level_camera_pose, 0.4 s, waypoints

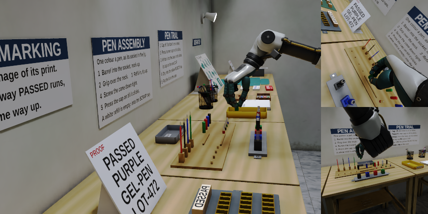R 253 231 1139, -5 100 -1, -97 -5 -23, 4, tips 15 35 124, 24 55 126, 6 54 126, -11 43 56, -22 42 51. Base. Camera 394, -1 20 98, 100 5 0
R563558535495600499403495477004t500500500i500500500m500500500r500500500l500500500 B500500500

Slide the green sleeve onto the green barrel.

R583552557496600499403496477000t500507498i499497499m500495498l501500500
